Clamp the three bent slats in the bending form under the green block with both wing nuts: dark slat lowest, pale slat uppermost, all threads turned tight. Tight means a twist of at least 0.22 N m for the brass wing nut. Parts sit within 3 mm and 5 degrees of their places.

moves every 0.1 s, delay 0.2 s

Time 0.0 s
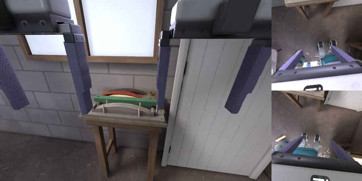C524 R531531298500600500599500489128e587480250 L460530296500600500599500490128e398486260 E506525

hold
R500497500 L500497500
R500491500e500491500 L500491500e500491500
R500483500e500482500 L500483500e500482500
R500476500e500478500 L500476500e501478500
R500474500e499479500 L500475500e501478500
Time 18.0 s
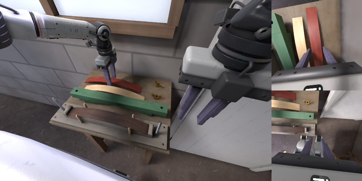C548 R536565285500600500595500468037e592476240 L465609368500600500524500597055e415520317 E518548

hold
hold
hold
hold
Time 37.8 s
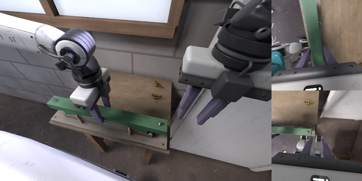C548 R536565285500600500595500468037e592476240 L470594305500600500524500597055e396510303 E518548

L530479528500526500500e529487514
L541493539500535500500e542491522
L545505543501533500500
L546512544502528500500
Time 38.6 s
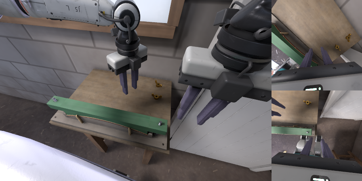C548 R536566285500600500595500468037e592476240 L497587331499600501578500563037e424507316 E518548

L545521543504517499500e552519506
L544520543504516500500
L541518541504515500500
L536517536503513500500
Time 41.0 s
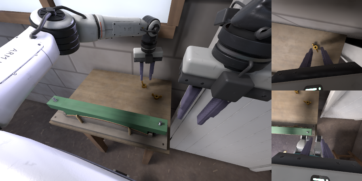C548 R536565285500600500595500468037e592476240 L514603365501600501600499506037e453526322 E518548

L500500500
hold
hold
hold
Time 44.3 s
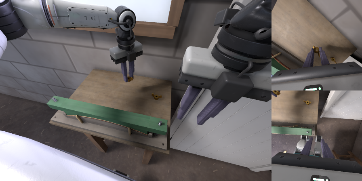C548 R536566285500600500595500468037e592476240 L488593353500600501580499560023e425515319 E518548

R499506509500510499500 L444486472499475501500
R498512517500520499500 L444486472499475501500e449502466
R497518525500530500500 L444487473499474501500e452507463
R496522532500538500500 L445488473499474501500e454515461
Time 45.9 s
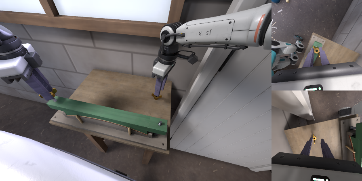C548 R529602341500600499440499420037e567510279 L417582318500600500468500595023e367541269 E518548

R500501502
hold
hold
hold
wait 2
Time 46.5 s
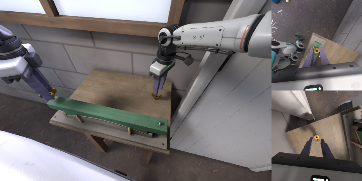C548 R529604343500600500434500425037e566515281 L417582318500600500468500595023e367541269 E518548

R501507500 L500504499
R501515500 L500508499
R500525499500500499500 L500509500
R499529500e502520503 L500508500
R500524500e504520503 L500508500
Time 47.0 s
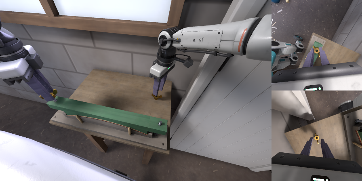C548 R529607343500600500434500425037e566517282 L417584318500600500468500595023e367542268 E518548

R501516500 L500507500
R500507500 L500505500
hold
R500500500
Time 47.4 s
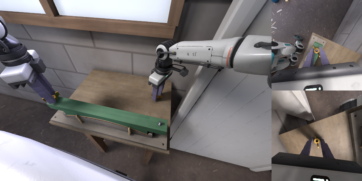C548 R529617343501600500434500425037e566524283 L417588318500600500468500595023e367543267 E518548

R500500500500500500463
R500500500
hold
hold
hold
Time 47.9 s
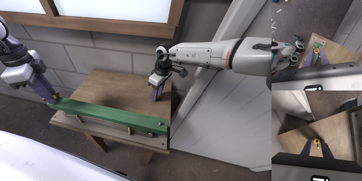C548 R529617343501600500434500425037e566525283 L417588318500600500468500595023e367543267 E518548

hold
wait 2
R500492500
R500483500
R499467498
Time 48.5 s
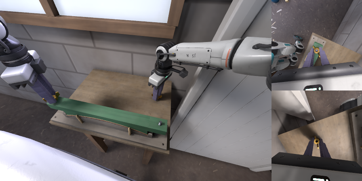C548 R529617343501600500434500425023e566525283 L417588318500600500468500595023e367543267 E518548

R498455492
R497454477
R495459461
R493465452e521459477
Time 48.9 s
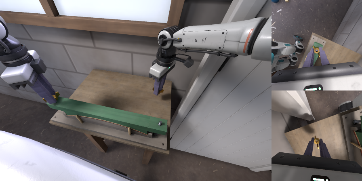C548 R528602341501600501434501425023e568516281 L417588318500600500468500595023e367543267 E518548

R493470447e518462476
R492475444e517467475
R492479443e514471475
R492487445e511476478
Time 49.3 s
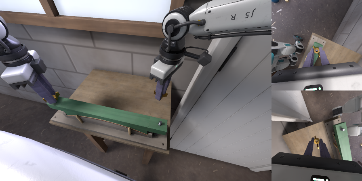C548 R526588322501600501434501425023e577499272 L417588318500600500468500595023e367543267 E518548

R492494450e508482482
R494499462e505489488
R496501476e503494493
R498501489e502498497
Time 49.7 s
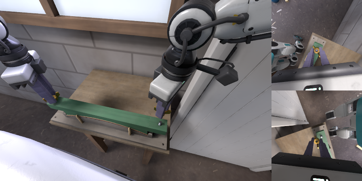C548 R522582297501600501434501425023e582488262 L417588318500600500468500595023e367542267 E518548

R499501497499500501500e501500499
hold
hold
hold
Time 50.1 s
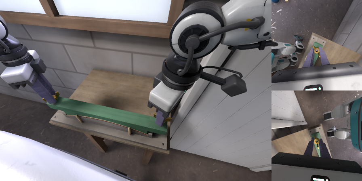C548 R522582292500600500434500425023e583486260 L417588318500600500468500595023e367542267 E518548

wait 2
R501504500
R501508500
R500509500
R499509500
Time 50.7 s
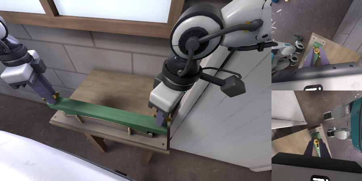C548 R522583292500600500434500425023e583486260 L417588318500600500468500595023e367542267 E518548

R500508500
R500507500
R500504501
hold
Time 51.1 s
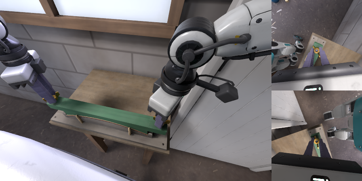C548 R522587292500600500434500425023e582488262 L417588318500600500468500595023e367542267 E518548

R500501501
hold
R500501501500502500500 L500501499500501500500
R500501501500512500500 L500501499500511500500
R500501501500524500500 L500502499500524500500
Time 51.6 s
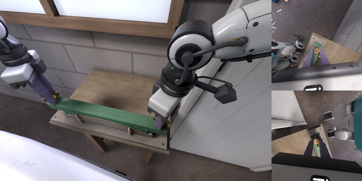C548 R522588293500600500434500425023e582488262 L417588318500600500468500595023e367542267 E518548

R500501501500539500500 L500502500500539500500
R500501501500550500500e483483491 L500502500500550500500
R500501501500555500500 L500502500500555500500
R500501501500556500500 L500502499500556500500e501504500
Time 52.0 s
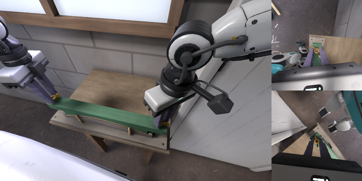C548 R522588292500600500408500460023e580485261 L417588318500600500511500599023e367542267 E518548

R500501501500556500500 L500502499500557500500
R500501501500556500500 L500502500500557500500
R501501501500556500500 L500502500500556500500
R501501501500554500500 L500502500500554500500
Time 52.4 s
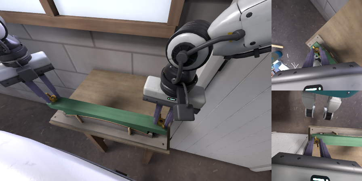C548 R522588292500600500409500541023e571477256 L417588318500600500581500558023e367543267 E518548

R501501501500545499500 L500502500500545500500
R501501501500532499500e489496497 L500502500500533500500
R501501501500517500500 L500502500500518500500
R501501501500506500500
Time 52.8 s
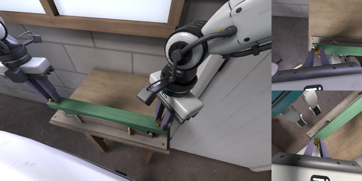C548 R521588293500600500459500591023e562472251 L417588318500600501600500491023e367542267 E518548

hold
hold
R501501501500500499535 L500502500499500500535
hold
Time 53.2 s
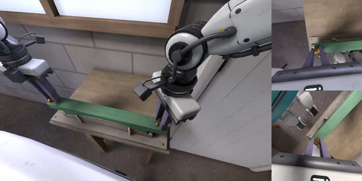C548 R521588293499600500468500595023e561472251 L417588318500600501598500481023e367542267 E518548

hold
L500502500500500500500
hold
hold
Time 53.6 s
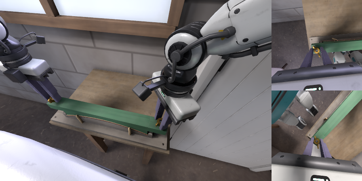C548 R522588293500600500468500595038e561472251 L417588318500600500598500481045e367542267 E518548

hold
hold
R492500501500495500500 L505499506500496500500
R478499503500488500500 L514499517500489500500
R471500506500483500500 L520499522500483500500
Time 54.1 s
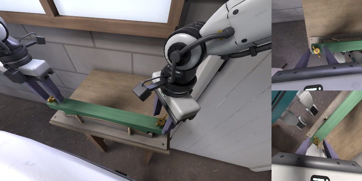C548 R522588293500600500468500595058e561472251 L417588318500600500598500481058e367542267 E518548

R473500509500482500500 L521500519500481500500
R482500512500482500500 L520500510500481500500
R490500517500481501500 L519500500501482499500
R500501519500481501500 L517500491501482499500
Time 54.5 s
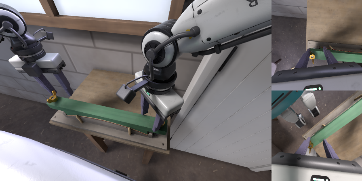C548 R512588295501600500448500585059e556475256 L424588326499600500600501503059e370534276 E518548

R509500519500482501500 L513500484500481500500
R515500515500482500500 L506500480500481500500
R519500509500482500500 L498500479500481500500
R519500499501481500500 L489500483500481499500
